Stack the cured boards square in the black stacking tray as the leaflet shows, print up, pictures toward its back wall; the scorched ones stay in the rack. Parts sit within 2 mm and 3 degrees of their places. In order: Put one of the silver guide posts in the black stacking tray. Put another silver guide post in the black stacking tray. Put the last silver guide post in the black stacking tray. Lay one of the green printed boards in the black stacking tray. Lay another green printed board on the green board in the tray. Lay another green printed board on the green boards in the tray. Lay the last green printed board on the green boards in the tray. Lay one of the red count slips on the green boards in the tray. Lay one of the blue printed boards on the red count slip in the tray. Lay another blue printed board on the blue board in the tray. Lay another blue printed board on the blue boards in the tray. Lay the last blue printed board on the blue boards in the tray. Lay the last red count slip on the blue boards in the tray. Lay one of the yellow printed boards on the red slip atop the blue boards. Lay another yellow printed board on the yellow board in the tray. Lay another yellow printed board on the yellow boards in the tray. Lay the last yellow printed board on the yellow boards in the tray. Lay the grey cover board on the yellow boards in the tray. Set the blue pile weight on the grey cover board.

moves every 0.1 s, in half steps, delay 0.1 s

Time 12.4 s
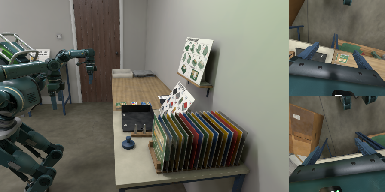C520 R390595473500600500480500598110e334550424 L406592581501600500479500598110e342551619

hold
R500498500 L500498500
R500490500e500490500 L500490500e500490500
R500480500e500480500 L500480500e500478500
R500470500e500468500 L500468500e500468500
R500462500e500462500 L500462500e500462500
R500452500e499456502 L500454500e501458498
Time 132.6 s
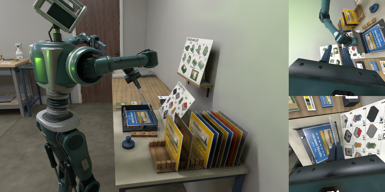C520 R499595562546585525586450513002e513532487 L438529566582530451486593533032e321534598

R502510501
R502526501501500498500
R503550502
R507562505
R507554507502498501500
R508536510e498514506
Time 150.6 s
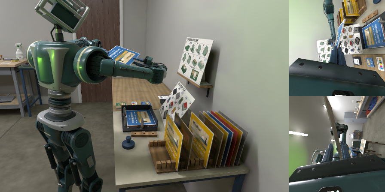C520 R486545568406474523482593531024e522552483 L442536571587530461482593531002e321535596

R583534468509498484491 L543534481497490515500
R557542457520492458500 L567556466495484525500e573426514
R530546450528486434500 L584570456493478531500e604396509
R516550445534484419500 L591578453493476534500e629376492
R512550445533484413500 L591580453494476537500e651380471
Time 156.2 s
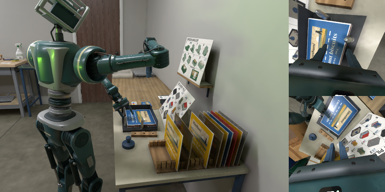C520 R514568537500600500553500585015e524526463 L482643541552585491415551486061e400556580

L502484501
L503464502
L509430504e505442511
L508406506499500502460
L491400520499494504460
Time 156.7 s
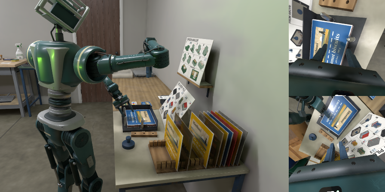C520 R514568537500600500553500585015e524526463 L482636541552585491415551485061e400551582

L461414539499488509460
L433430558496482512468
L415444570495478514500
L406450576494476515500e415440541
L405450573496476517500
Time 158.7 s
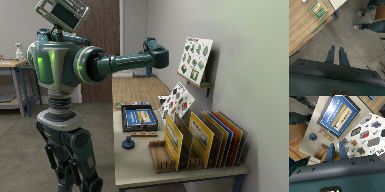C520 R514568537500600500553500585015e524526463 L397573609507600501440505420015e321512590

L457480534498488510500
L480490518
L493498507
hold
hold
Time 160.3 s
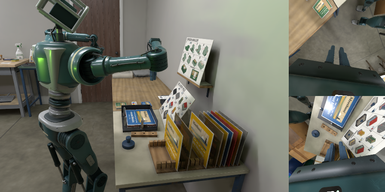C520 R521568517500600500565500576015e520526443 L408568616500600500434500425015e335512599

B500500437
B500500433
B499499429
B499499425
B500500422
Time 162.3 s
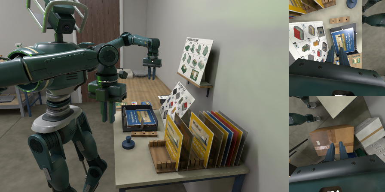C520 R475568378500600500596500471015e407526350 L519568522500600500405500530015e475512582

B500500434
B500500439
B500500444
B500500448
B500500454
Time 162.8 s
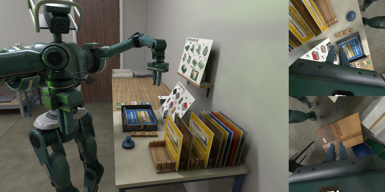C520 R448568362500600500586500449015e375526350 L525568491500600500414500551015e496512560

B500500460
B499500466
B499500472
B500500479
B501500486
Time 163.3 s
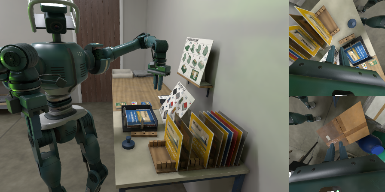C520 R431568355500600500578500438015e357526354 L525568472500600500422500563015e506512545

B500500492
B500500494
B501502485
B503504469
B504506452
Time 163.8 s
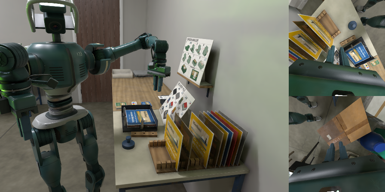C520 R426568354500600500576500435015e352526355 L524568467500600500425500566015e509512540

B505507440
B506508432
B506509428
B506509428
B505508433
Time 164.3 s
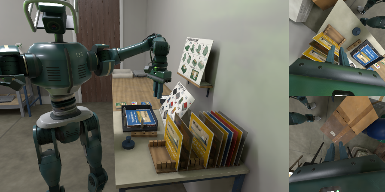C520 R402568350500600500560500420015e330526368 L523568440500600500441500580015e523512515

B505507442
B504506456
B502504471
hold
hold
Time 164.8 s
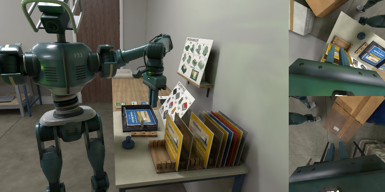C520 R381568352500600500544500410015e314526383 L516568417500600500457500590015e530512490

hold
hold
hold
hold
L512500504496494509500
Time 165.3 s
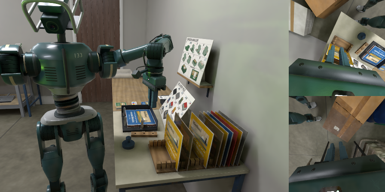C520 R381568352500600500543500410015e313526383 L516568417500600500457500590015e530512490

L529502508489486519500
L556504514481476538500
L577504519474466552500
L594504522468458563500
L602500522467454565500
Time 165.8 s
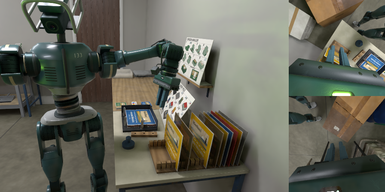C520 R381568352500600500543500410015e313526383 L526569419476596486443498582015e533521502

L606498522466452567500
L606498522467452565500
L607502528475448558500
L606506532486442551500
L604512540502434543500
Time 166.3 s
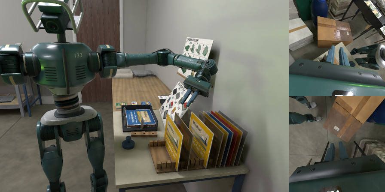C520 R381568352500600500543500410015e313526383 L554569426444562444420477555015e534533512

L600522545517428536500
L597528553531422529500
L594534558541422526500
L592534561541426521500
L588534566540434516500
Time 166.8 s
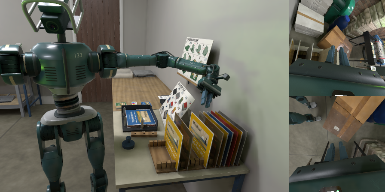C520 R381568352500600500543500410015e313526383 L580575439471559425415447491015e532537520

L580532577536454501500
L569530587530478484500
L555526599522510464500
L546524605520536450500
L540526608517552444500
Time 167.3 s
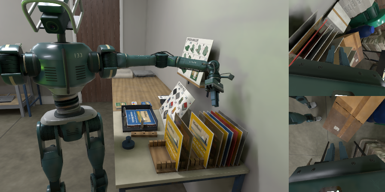C520 R381568352500600500543500410015e313526383 L599583460498579439422460452015e531538523

L534532599514554444500
L523548569509538462500
L508558530504518483500
L503542507
L500518500501500498500
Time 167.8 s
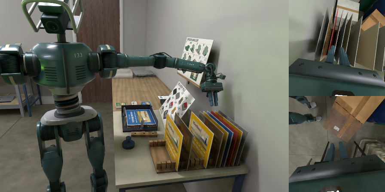C520 R381568352500600500543500410015e313526383 L606593481508584446402498482015e529540528

hold
hold
hold
hold
L498526499
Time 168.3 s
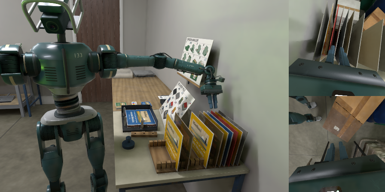C520 R381568352500600500543500410015e313526383 L606595481509584446402498482015e529540528

L496552499
L496560499
L497550501
L500534500
L500522500
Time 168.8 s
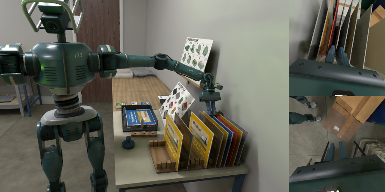C520 R381568352500600500543500410015e313526383 L605607480509584446402498482015e530540526

hold
hold
L500500500
L500500500500500500485
hold
hold
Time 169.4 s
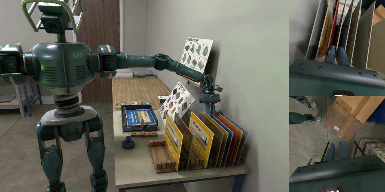C520 R381568352500600500543500410015e313526383 L605609480509584446402499482010e530541525

hold
hold
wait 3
R512492508496490492518 L500484500
R527482517489478480500 L502466501
R549464531481460465500 L503436499497500501500
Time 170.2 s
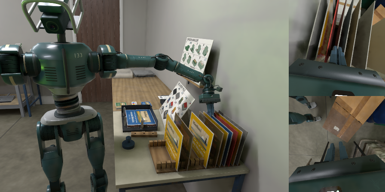C520 R381567353502600499546498411018e313527383 L605608480508584447402498482002e530541525

R569450545473446452500 L505414496496500499500
R581440556468436441500 L506390487488500496500
R584434561467432438500 L507378483481500496500
R586432565467430438500 L510372475475500495500
R588430566466428437500 L512372469472498495500
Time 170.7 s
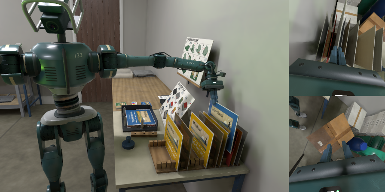C520 R399555364547588487571455446033e304529389 L606585479509580441402498482002e528540529

R586428569466428437500e485514511 L511372464467498494500
R580428570466430437500e496510502 L507378461467500494500
R576428570467432438500e516520484 L486398456472502502500
R569434565469436442500e529526472 L458426452477504516500
R552450548478450455500 L423462446482508529500
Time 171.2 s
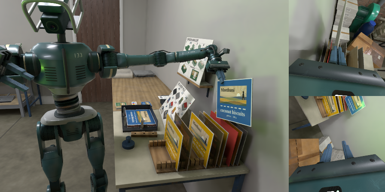C520 R420536383587549510548413509033e302533390 L607554470512562422402496482002e529537527

R533468533486468471500 L395490444490512539500
R515484517493486485500 L380504441492514543500e484522530
L377504442494516544500e486520524
R500498500501498498500 L376504441493516546500e485520521
L379504443493516546500
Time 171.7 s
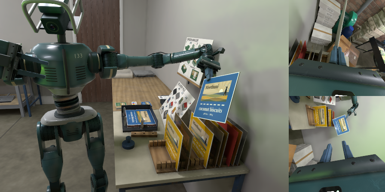C520 R428529390591530528522407529033e308538386 L582549455485553417407463493002e526541534

R501502498500500500500 L379504443493516546500
L381504444494516547500
L379502443494514547500
L381502444495514545500
L381502444494514544500e499508497
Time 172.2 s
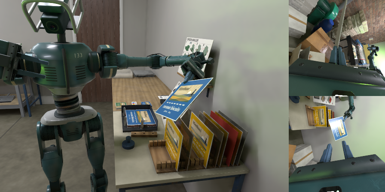C520 R428529390591530529521407529033e308537386 L551549440455536418429430508002e524543538

L382502442493516546500
L383500444493514546500
L385502445495514545500
L385500445494514544500
L386500443494514544500
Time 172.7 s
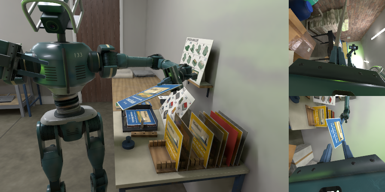C520 R428529390591530529521407529033e308537386 L520549425436509424464409520002e525543535

L388500444495514545500
L389502445495514545500
L394502446495514543500
L403504450494512540500
L427502462497508529500
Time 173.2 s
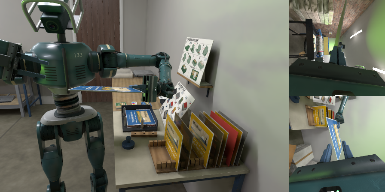C520 R428529390591530529521407529033e308537386 L491548410429477434505404527002e533537518

L454502475499504519500
L478500490499502509500
hold
hold
hold
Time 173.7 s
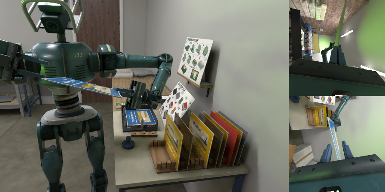C520 R428529390591530529521407529033e308537386 L480548404430465437521407529002e535538506

B500499504
B499497516
B498495533
R499500502 L499500502 B496493550
B496491562
B496489569
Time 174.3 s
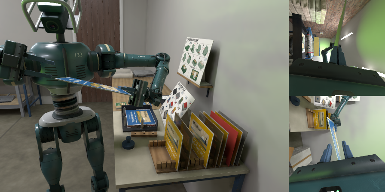C520 R434529392588530536519407531033e314537378 L484549411436465432519407530002e531538517

B496488570
B495489566
B496491558
B497494545
B498496529
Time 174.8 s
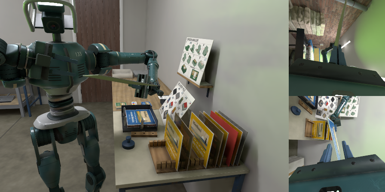C520 R448529402577530556511407534033e336537360 L493549433454465418511407534002e513538546

B499498513
B500500506
B501500509
B501500517
B500500525
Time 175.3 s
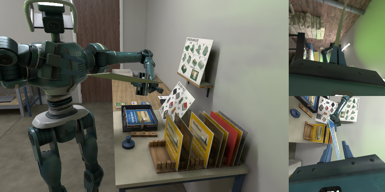C520 R452529406573530561509407535033e343537356 L495549439459465416509407535002e508538553

B500500532
B500500539
B500500546
B500500552
B501500557
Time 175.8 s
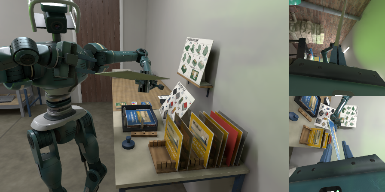C520 R461529414565530570504407536033e359537351 L500549452470465411504407535002e498538567

B501500562
B501500568
B500500573
B500500576
B500501579
